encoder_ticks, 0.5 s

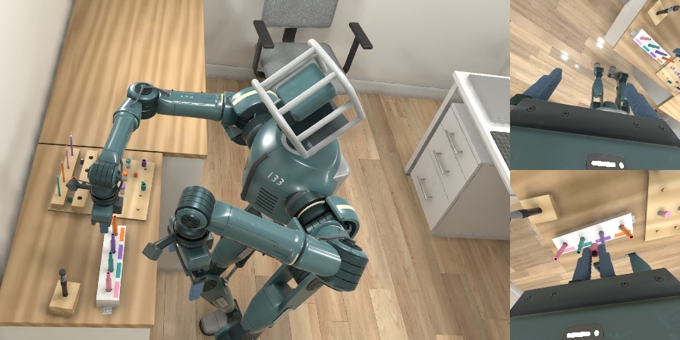R joints 92 23 -89 82 -88 92 -96, 513 -88 187, -1 0 -100, -43 -90 0, 14. L joints 148 39 -125 83 -49 102 -145, 440 253 451, 0 0 -100, 0 -100 0, 110. Torso joints 401. Base. Camera 734 791 1428, -41 -55 -72, -89 42 19
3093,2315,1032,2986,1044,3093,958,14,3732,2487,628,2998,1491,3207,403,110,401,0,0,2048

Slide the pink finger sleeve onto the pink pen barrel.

3088,2103,1032,2777,1035,3085,917,0,3732,2486,628,2998,1492,3207,403,110,401,0,0,2048
